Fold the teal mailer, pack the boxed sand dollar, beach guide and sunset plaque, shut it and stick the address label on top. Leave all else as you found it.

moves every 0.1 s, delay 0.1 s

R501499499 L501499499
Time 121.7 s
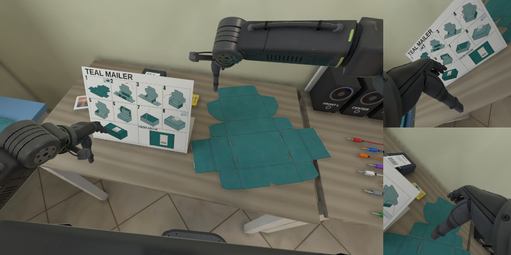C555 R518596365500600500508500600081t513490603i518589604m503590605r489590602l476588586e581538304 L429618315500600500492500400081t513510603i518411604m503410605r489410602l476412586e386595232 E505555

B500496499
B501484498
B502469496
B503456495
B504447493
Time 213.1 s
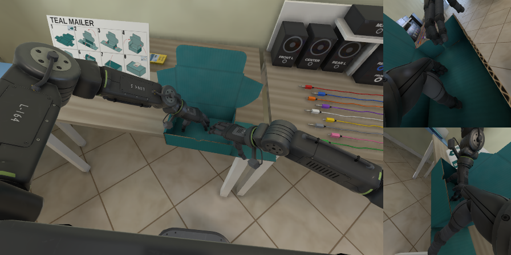C555 R528636326490599508424487563081t512469589i518610589m503610591r489611588l474605570e611591265 L502647350502600500401502490077t512506604i517416605m503416605r489416602l477416588e431556318 E505555

R500499502
R500486501501500502500
R501472501503501504500
R505465497506503507500 Lm498492501
R509468493509506510500
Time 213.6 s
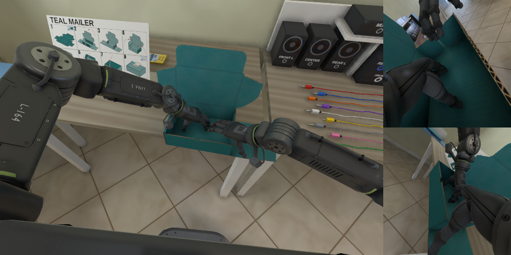C555 R528631326487599510424484563081t512469589i518610589m503610591r489611588l474604571e612590265 L502647350502600500401502490077t513506605i517416605m503416605r489416602l477416588e431556318 E505555

R512481490511509512500
R513494488512511513500
R513504487513512513500
R513508486513512513500
R512509486513511513500
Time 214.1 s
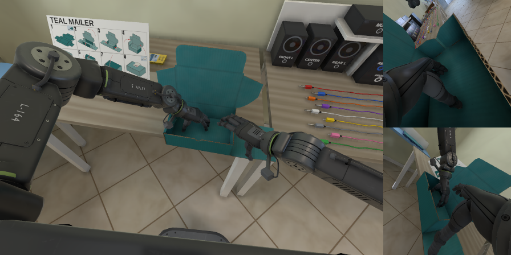C555 R533623322472591531440458569081t512469589i518610589m503611591r489611588l474605571e618589246 L502647350502600500401502490077t513506605i517416605m503416605r489416602l477416588e431556318 E505555

R512510486513511512500
R512510486513512512500
R514511486513513512500
R515512485512513512500 Lt501493501
R516513485512514511500
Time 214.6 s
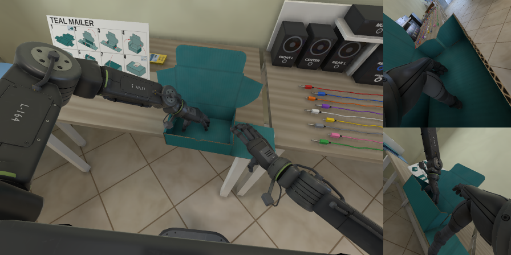C555 R537625316463577552461437567081t512469589i518610589m503611591r489611588l474605571e612599224 L502647350502600500401502490077t512505605i517416605m503416605r489416602l477416588e431556318 E505555

R515513485512514511500 Lm498492502
R515513486512514511500
R515514486512514511500
R515515487511515511500e425513463 Lm498492501
R514517488511515511500
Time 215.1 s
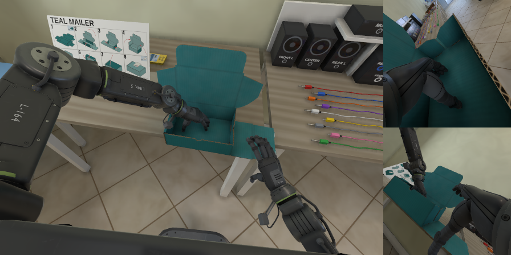C555 R544629310463558572487420558081t512469589i518610589m503611591r489611588l474605571e586609197 L502646350503600500401503490077t512505604i517416605m503415606r489416602l477416588e431557318 E505555

R514519489511515512500
R514521491511515512500
R513524493510515512500e451507503
R512529497509515511500e464509512
R512535502509515511500e476513519 Lt502494501
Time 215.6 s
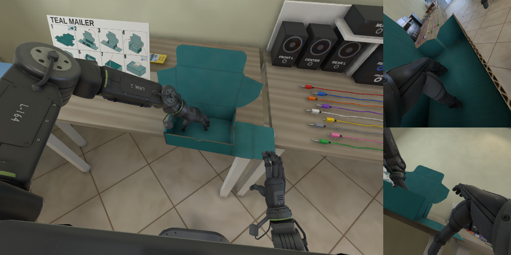C555 R550636305473538588514411543081t512469589i518610589m503611591r489611588l474605571e557613190 L502646350502600500401503490077t512505604i517416605m503415606r489416602l477416588e431556318 E505555

R513543507508516510500e487518528 Lm499493500
R512549511507515510500e497521536
R510554513504512508500e508521542
R509557513501509506500e515519545
R507555514498504503500e514516545 Lm499493501
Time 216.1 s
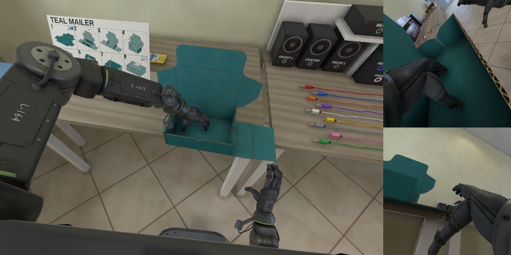C555 R555654307489522597537410525081t512469589i518610589m503611591r489611588l474605571e551621203 L502646350502600500401502490077t512505604i517416605m503415605r489416602l477416588e432556318 E505555

R506548517495501501500e510513542
R506531523493499500500
R507515530493498500500 Lt502494502
R507502532493497500500
R506493530494497500500
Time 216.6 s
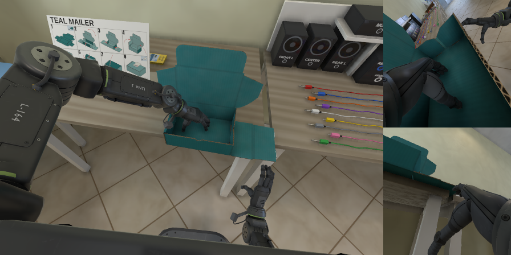C555 R558672315491527596539412528081t512469589i518610589m503611591r489611588l474605571e556626220 L502646350502600500401502490077t512505604i517416605m503415605r489416602l477416588e432556318 E505555

R504481521
R502471511
R500466504
R499468501499500501500 Lt502495501
R499478501
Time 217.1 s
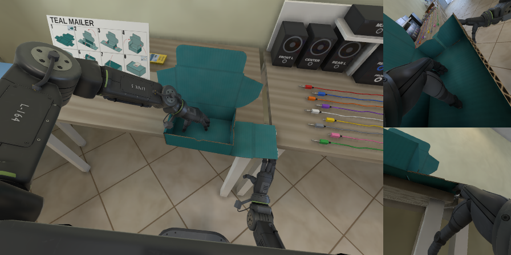C555 R559662323488532594539414534081t512469589i518610590m503611591r489611588l474605571e557625215 L502647350502600500401502490076t513505605i517416605m503416605r489416602l477416588e432556318 E505555

Ri500501500
Lt502496501
Lm498493502
Ri500501499
R500500502t500503503i500497503m500497503r500497503l501497504
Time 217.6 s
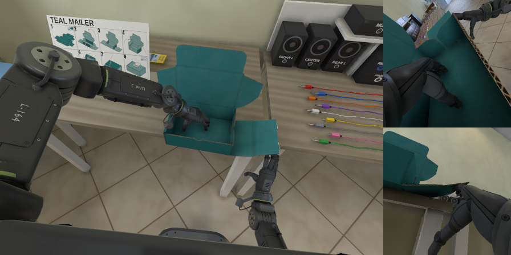C555 R559657323488532594539415534081t512469589i517609591m503611591r489611588l474605571e557624213 L502646350502600500401502490077t513505605i517416605m503416605r489416602l477416588e432556318 E505555

R499494502500497500500t500508507i500491507m500492507r500491507l502493508 Lt502496500
R498487501500493500500t500511509i501487509m500488509r500488509l502489510
R497482501500491500500t500510507i501486509m500487509r500487509l501489509 Lt502497500
R496479502500490499500i501488507m500487507r500487508l500489508
R496479502500490500500t500504502i501489505m500488505r500487505l500490507
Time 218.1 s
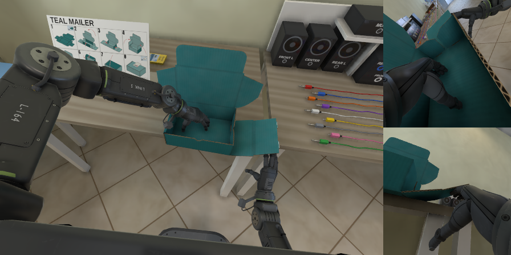C555 R558653323482532593537414536081t512478597i516597600m503599600r489599597l477594581e561623211 L502646350503600501401503490077t513506604i517416605m503416606r489416602l477416588e431557318 E505555

R496479502500489499500t500505502i501488503m500488503r500487503l500491506 Lt502496501m498493501
R496479503500488498500t500506504i501491502m500490502r500489501
R496479503499487495500t500508504i501493501r500495500l500494503
R497481503499486490500t500508503i501496500m500495500r500495500
R498483503499485487500t500512503m500496500 Lt502495502
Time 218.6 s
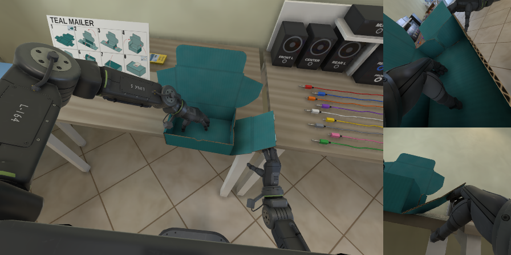C555 R555643323467533589528414542081t512487602i517579606m503582606r489581602l476582589e572620209 L502646350503600501401503490077t513506604i517416605m503416606r489416602l477416588e431557318 E505555

R498486504499485485500t500511502m500496500 Lm498492500
R498487505499485484500t500506500
R498487505499485483500t500503500
R498486505499485483500t501500500i501500500
R497487505499484484500t500507501i501497501m500497500
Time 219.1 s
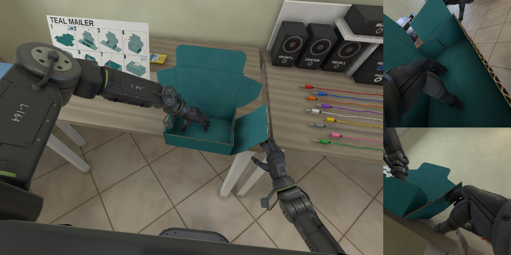C555 R553636323457543579497411546065t513500605i517576605m503578606r489578602l476579590e591614212 L502647350502600500401502490077t513506605i517416605m503416605r489416602l477416588e431556318 E505555

R495487507499483486500t500501500i501502500m500500499
R492488508498482488500i501504500m500501500 Lm499492501
R489489510496481491500t500498499i501506499
R487490512496479493500 Lt502495501
R486491513496479495500i501504499 Lt502496500
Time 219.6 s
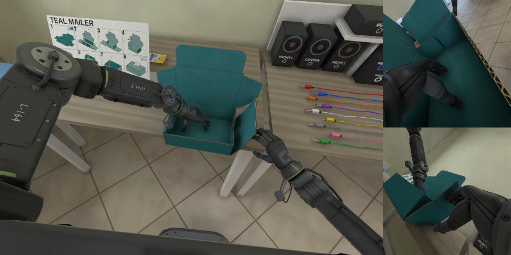C555 R550631325448555566467416543063t513501605i517576606m503578605r489578602l476579590e609602225 L502647350502600500401502490077t513506605i517416605m503416605r489416602l477416588e431556318 E505555

R484493515497480497500
R481496516498482499500
R478500516498483499500 Lm498491501
R478503515497484497500
R481505513495484492500 Lt501495502
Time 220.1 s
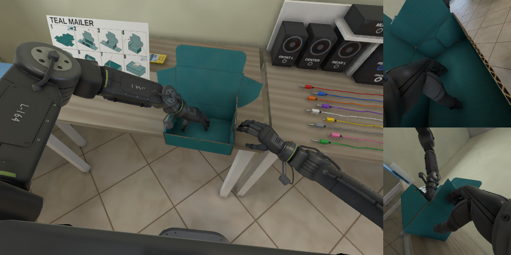C555 R541628330434559546451420534065t513501604i518578605m503578605r489578602l476579590e615594245 L502647350502600500401502490078t513506604i517416605m504416605r489416602l477416588e431556318 E505555

R484507511493485488500i500502500
R488508509492487484500 Lt501494502
R492509508492489482500
R494509507492490481500i500498500
R495509506492491480500
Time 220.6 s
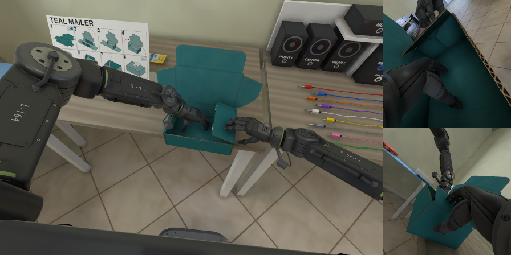C555 R535631334438574525431433528065t513501604i518580605m503578605r489578602l476579590e615587261 L502647350502600500401502490077t513506605i517416605m503416605r489416602l477416588e431556318 E505555

R495510505493493479500m500499500 Lm498490502
R495512505493495479500
R495517504493497479500i500499501
R497519503494498481500
R499515502496499487500m500498500 Lt501496500
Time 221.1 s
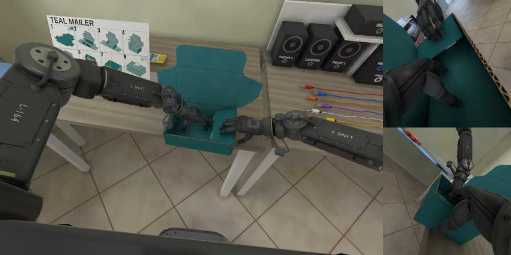C555 R533636335462592511412461525065t513501604i518578605m503578605r489578602l476579590e613575275 L502646350503600501401503490076t513505605i517416605m503416606r489416602l477416588e431557318 E505555

R500509502 Lt500496501i500502501m499496500
Rm500498501 Lt500491502i500505501m500500499
Lt500487502i500507501m500502500
Lt500487502i500505501
Ri499498500 Lt500489502i500503501
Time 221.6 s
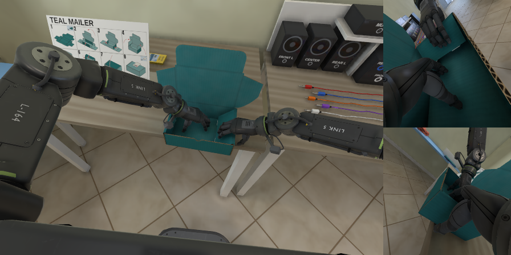C555 R533640335473596508407472525064t513501604i518578606m503578605r489578602l476579590e611571280 L502647350502600500401502490076t513506605i517419606m504417604r489416602l477416588e431556318 E505555

R500502502499500499500t500504500i499501500m500499500r500498500l500497501 Lt500492501i500501500m500500501
R499503504497498497500t500509500i500501500m500500499r500492500l500492502 Lt500494501
R498503506495496494500t500504500i500499500m500499500r500495500l500495501 Lt500495501i500500499m500499501
R497504508494495492500t500506500i500496500m500498500r500499500l500499500 Lt500495501i500499500m500500501
R497504509493495491500t500506500i500494500m500496500r500499500l500499500 Lt500496501
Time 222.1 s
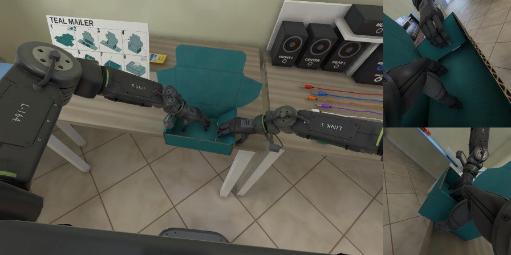C555 R533640335476597505406476524059t513507604i518578606m503578605r490575602l477573592e610570282 L502647350502600500401502489077t513507604i517418606m504417604r489416602l477416588e431556318 E505555

R497504508494496491500i500494500m500496500
R497504506494496490500t500505500i500494500m500495500r500499500l500497500 Lt500497501
R497504504496497489500t500504500i500494500m500495500r500499500l500497500
R498504503497498488500t500504500i500495500m500495500r500499500l500496500 Li500498499
R498504502497499488500t500505500i500495500m500496500 Lt500498500
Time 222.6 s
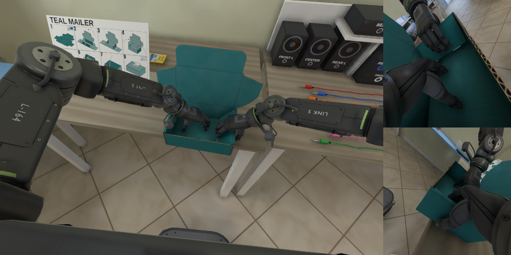C555 R532642338490599495402492519046t513514604i518572605m504573605r490575602l477570592e603565291 L502647350502600500401502490076t513506605i517418606m504417604r489416602l477416588e432556318 E505555

R498504501497500488500t500505499i500495500m500496500r500499500l500497500
R499503501498500492500t500507499i500495500m500496500r500499500l500497500
R499502501t500509499i500495500m500496500l500497500
Rt500510499i500495500r500498500l500497500
Rt500511498i500495499m500496500l500497500
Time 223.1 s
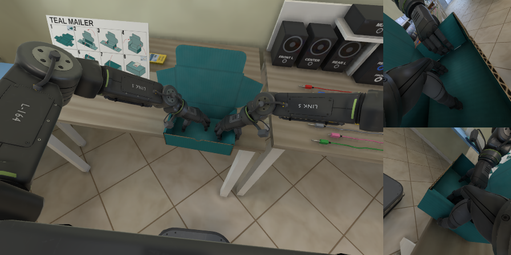C555 R532643338505600492402506518037t513517604i518566605m504567605r490573602l477565592e598559296 L502647350502600500401502490077t513507604i518418605m504417604r489416602l477416588e432556318 E505555

Rt500513497i500494499m500496499r500498500l500497500
Rt500511497
Rt500507499i500498500m500499500r500499500
Rt500505499l500499500
Rt500503500i499500500
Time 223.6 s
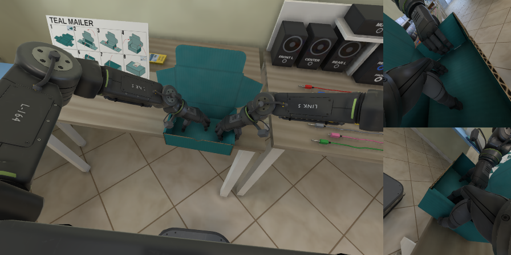C555 R532643338505600492402507518033t513518604i518563605m504564605r490571602l477562592e598559296 L502647350502600500401502490077t513507604i518419606m504417604r489416602l477416588e431556318 E505555

Rt501512498i499497500m500499500r500498500
R499501501t502521494i500492498m500496499r500497500
R500501501t502523493i500491498
R500501501t502524493i500490498m500495499r500497500l500499500
R499500501t502523493i500492499m500494499r500497500l500498500
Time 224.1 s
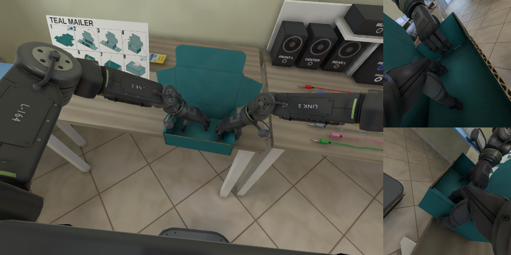C555 R532643338505600492402507518029t513520604i518560604m504562604r490568602l477561592e598559296 L502647350502600500401502490077t513507604i518419606m504417604r489416602l477416588e431556318 E505555

R498500501t502524492i500491498m500494499r500497500l500497500
R499500501t502524492r500497500
Rt502525491i499490498r500496500
R500501500500500500500t502526490
Ri499489497m500494498r500496499
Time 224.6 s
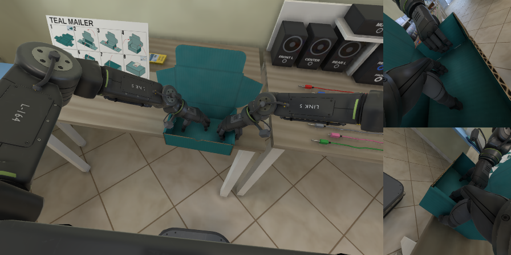C555 R533643337505600492402507518024t513523604i518559605m504560605r490564602l477558592e598559295 L502647350502600500401502490077t513507604i518419606m504417604r489416602l477416588e431556318 E505555

R500501501t502527489i500488497m500493498r500496499
R500501501i500487497
Rt503530487i500484495m500490497r500497500l500498500
R501501500t503530486i499483495m500489497l500497500
Rt503531486i499482495r500497500
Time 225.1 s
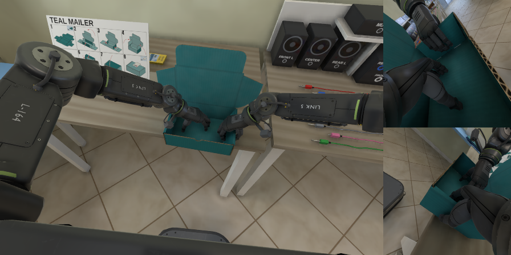C555 R534643337505600492402507518022t513525604i518559605m503560605r490560601l477558592e599559295 L502647350502600500401502490077t513507604i518418605m504417604r489416602l477416588e431556318 E505555

R501501501t503531485r500496499
R501501501t504531485i500484495m501491497r500496499
Rt504532483i500483494m501490497l500498500
R500500501500500501500t504532483i500483494m501490497r500498500l500497500
R499500501501500503500t504531483i500483494m500491497r500498500
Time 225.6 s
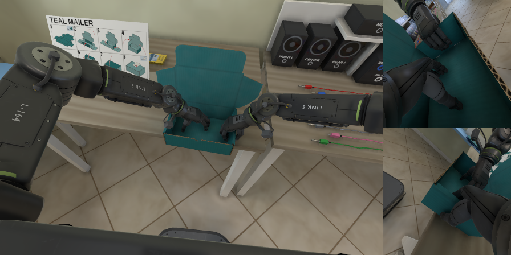C555 R535643337505600492402507518010t513531602i517553604m504553604r490555601l477555592e599560295 L501647350502600500401502490077t513507604i518419605m504417604r489416602l477416588e431556318 E505555

R499499501501500504500t504531482r500498500l500497500
R499499501501500505500t505532481i499484494m500492498r500497500l500497500
R499499501501500505500t505533480i498483493m500491497l500497500
R499499501501500506500t505533479i498481492m500490496r500498500
R500500501501501506500i500481491r500497500l500497499
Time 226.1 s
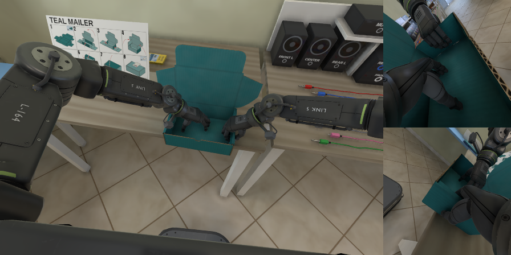C555 R536643337500600493402501518004t513534602i516550604m503550604r490552601l477551592e602562292 L502647350502600500401502490077t513508604i518419606m504417604r489416602l477416588e431556318 E505555

R500499501501501506500m501489495
R500499500501501506500
R501499500501500506500r500496499
R501499500501500506500
R502499500501501506500
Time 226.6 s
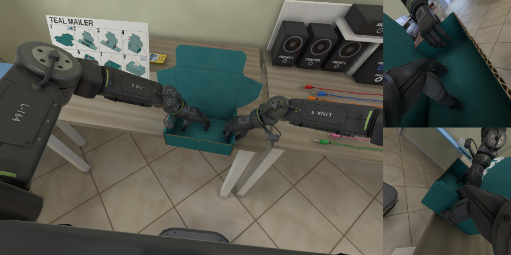C555 R536643337491599494402492519003t514534603i521549605m504550604r490551602l477551592e605565289 L502647350502600500401502490077t513507604i518418605m504417604r489416602l477416588e431556317 E505555

R502499500501501505500
hold
Rt504533479m500489494r501495498l502496499
hold
hold
R500505500500501502500t503530482i495483491r500496499l501497499
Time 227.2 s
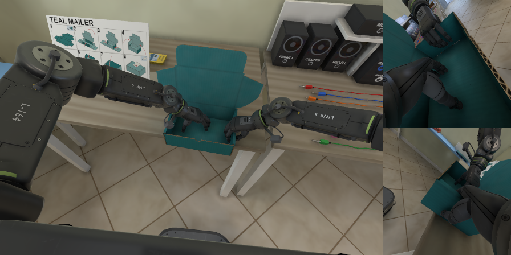C555 R536643337486599495403487518003t514534603i521549605m503550604r490551602l478551592e606568287 L502647350502600500401502490077t513507604i518418605m504417604r489416602l477416588e432556317 E505555

R499510500501501503500t502523488i495486494m501491495r500497499l500498499
R500514500501501504500t501519492i494489495m501493496r500498499l500499500
R501518500500501505500t500516494i495491496m501494497
R501521500500502505500t502517493i499492497m500497499r500499500l500499500
R502522500500502505500t502516494i500494498m500498500l500499500
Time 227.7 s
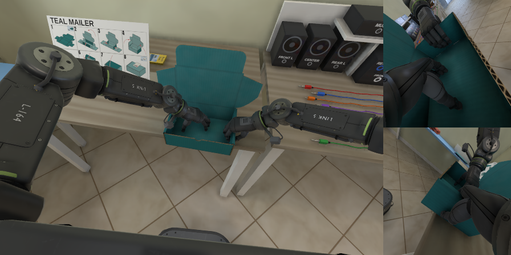C555 R536644338483599497403484518004t513532603i517549604m504549603r490550601l477552592e606570287 L502647351502600500401502489077t512507604i517418605m503417604r489416602l477416588e432557319 E505555

R502521500t501515494m500499500
R502520500498502504500i500496499
R501501503499500500500 L501502503499500500500
R501501503t500515495
hold
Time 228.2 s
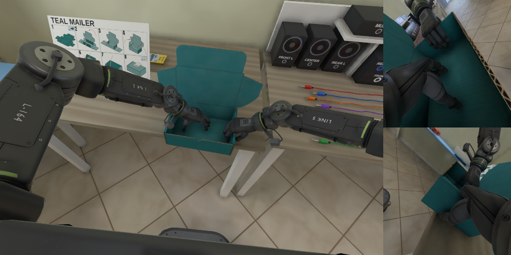C555 R536645338483598499403483516005t514531603i518549604m504549604r490550601l475552592e606571287 L502647351501600500401501489077t512506604i517417605m503416604r489416602l477416588e433556319 E505555

Ri499494498r500499500
Rl500499500 Lm499499501
R500502499498503502500t500507498i500497499m500499500 L499506498500501501500
R500502496496504501500t500501500i501500500m500501500r500500499l501500500 L498512496500501502500
R500503495496504500500t500499500i501501500r500501500l500501500 L497515495500502503500
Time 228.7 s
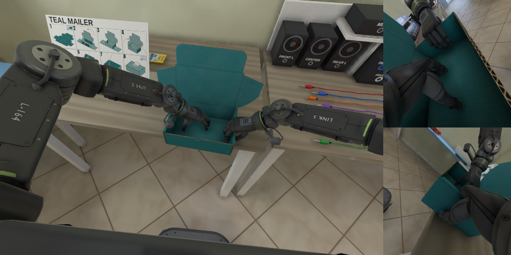C555 R536644337483599498403483517006t515531604i517549604m504549604r490549602l476551592e606570286 L502646350502600500401502489077t512506604i517417605m504417604r489416602l477416588e432556317 E505555

Ri500502500m500502500r500502500l500502500
R501503497498502501500t501499499i500503500m500503500r500503500l500503500
R501503498t501498499i500503500m500503500r500504500l500503500
Rt500490500i500509501m500509501r500509500l501508500 L497515497499500501500
Rt499484501i500514501m500514501r500514501l502515500
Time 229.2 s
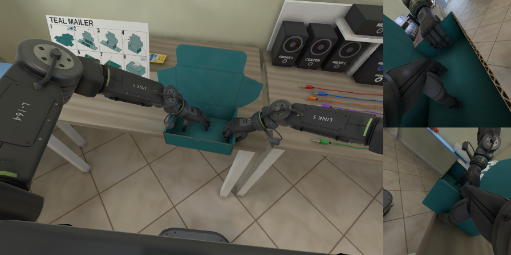C555 R536644336484599495403485520012t514528604i518552605m504553604r490553601l475555592e606569286 L502647350500600501400501490077t512506604i517416605m503416603r489416602l477416588e432555318 E505555

R501501499t499480501i500518501m500517501r500513501l503523498
R501496499t499481500i500519500m500518500r500517500l503524494 L497515497499501501500
R501492500i500512500r500513500l503516494
R501489500l503510494
R500487501t500497500l501504497
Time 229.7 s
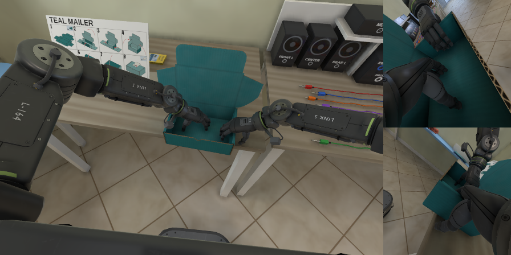C555 R536643336483598495403485520059t513504604i518576606m504575605r490574602l478583588e606568286 L501647350500600501400501490077t512506604i517416605m503416603r489416602l477416588e432555318 E505555

R500487501500500500500l499497502
R499489501l498495503
hold
Rl499497501
hold
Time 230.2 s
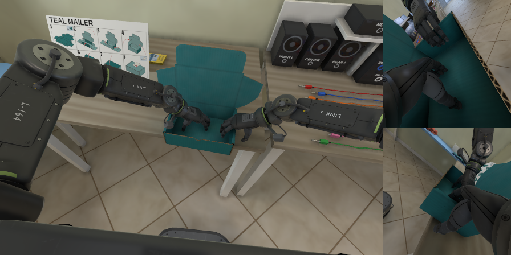C555 R536638336483598495403484521064t513501604i518577606m504578605r490577602l477580590e608566286 L501647350501600501400501490077t512506604i517416605m503416603r489416602l477416588e432555318 E505555

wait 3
R499500500
hold
hold
R499500501
hold
hold
R500484501504502507500t500495500i500506499m500505500r500506500l500505498
R502469501508503513500t500493500i500507499m500507500r500507500
